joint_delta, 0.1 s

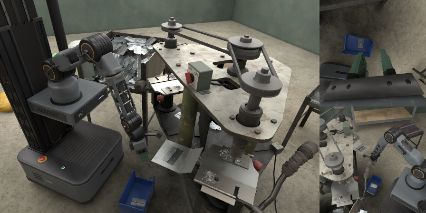R joints 8 53 106 12 -1 127, 545 -70 476, 36 -5 -93, 49 -84 24, 36. Torso joints 231. Camera 856 -696 1267, -29 76 -59, 92 38 3

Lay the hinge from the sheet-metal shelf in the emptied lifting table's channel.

R518464488695585266500
